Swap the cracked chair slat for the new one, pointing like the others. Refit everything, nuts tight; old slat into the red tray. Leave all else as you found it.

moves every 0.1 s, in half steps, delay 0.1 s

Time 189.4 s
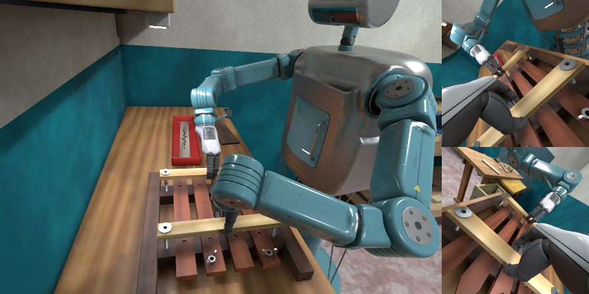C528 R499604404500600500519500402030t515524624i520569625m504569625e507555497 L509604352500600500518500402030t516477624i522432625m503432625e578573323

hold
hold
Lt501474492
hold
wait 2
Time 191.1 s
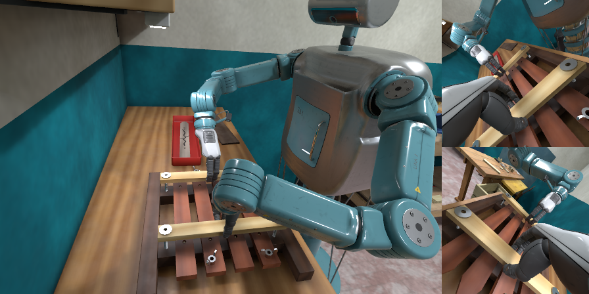C528 R500607404500600500520500402030t515524624i520569625m504569625e508557496 L509607352499600500519500402030t515477624i522432625m503431625e579574323

R500508500 L500508500
R500506500 L500506500
R500504500
hold
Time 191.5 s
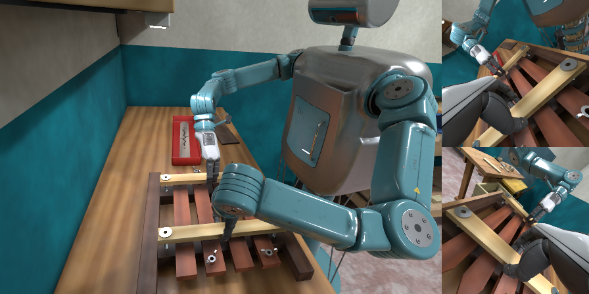C528 R499609404500600500519500402030t515524624i520569625m504569625e508558496 L509609352499600500519500402030t515477624i522432625m503431625e579575324

hold
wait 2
R500504500 L502506501
R500510500 L502512501499498502500
R502514501 L500514500
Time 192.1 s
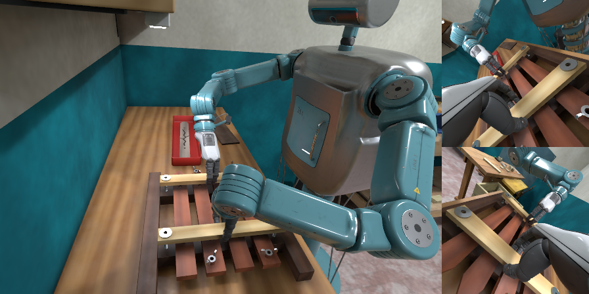C528 R499609403500600500519500402030t515524624i520569625m504569625e508558496 L509610352499600500519500402030t515477624i522432625m503431625e579575324

R502512501 L500512500500500500500
R500512500 L500512500
R498512499 L500510500
R500508500 L500508500
